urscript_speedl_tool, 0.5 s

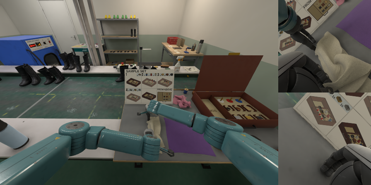R 67 566 456, 0 100 -1, 0 1 100, 49, tips 14 13 125, 21 76 125, 4 77 125. L 57 558 254, 0 100 0, 0 0 -100, 0, tips 15 -42 123, 21 -56 125, 4 -56 124. Base. Head 0 37. Camera 581, 0 60 80, 100 0 0

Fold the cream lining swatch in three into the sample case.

speedl(in_tool([0.002, 0.021, 0.000, 0.00, 0.00, 0.00]), a=5) # right
rq_move(175) # right
set_thumb([0.002, 0.008, -0.002]) # right
set_index([0.000, 0.000, 0.000]) # right
set_middle([0.000, 0.000, 0.000]) # right
speedl(in_tool([0.000, 0.000, 0.000, 0.00, 0.00, 0.00]), a=5) # left
rq_move(255) # left
set_thumb([0.000, 0.000, 0.000]) # left
set_index([0.000, 0.000, 0.000]) # left
set_middle([0.000, 0.000, 0.000]) # left
set_base([0.000, 0.000, 0.000])
set_head([0.00, 0.00])
